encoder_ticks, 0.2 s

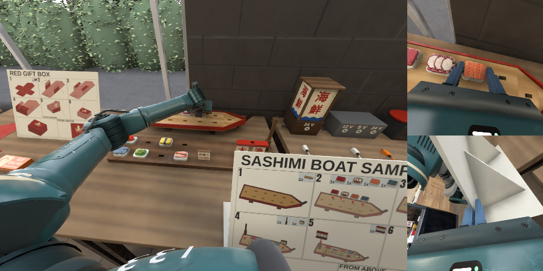R joints -48 116 17 82 -14 101 -96, 337 -363 907, -47 77 -44, 83 21 -51, 3. L joints 71 31 -72 66 -145 61 56, 724 263 830, 70 18 -69, 25 -97 0, 51. Torso joints 280. Base. Head 20 40. Camera 110 29 1218, 73 26 -64, 34 -94 0
1507,3369,2238,2981,1894,3198,960,3,2861,2397,1233,2796,400,2742,2686,51,280,0,0,2048,2274,2498

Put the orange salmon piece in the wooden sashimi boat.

1505,3369,2239,2979,1898,3202,960,0,2867,2399,1225,2797,406,2741,2689,40,280,0,0,2048,2273,2498
